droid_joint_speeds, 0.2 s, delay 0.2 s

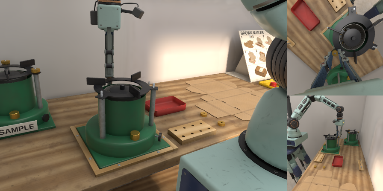R joints -52 38 -57 97 35 65 98, 520 107 199, 0 1 -100, -92 39 0, 23. Torso joints 406. Base. Camera -112 361 398, 79 -48 -39, -50 -87 5

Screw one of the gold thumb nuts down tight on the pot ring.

[-0.08, 0.11, -0.18, 0.01, 0.16, 0.07, 0.85, 0.75, -0.001, 0.000, 0.000, 0.00]
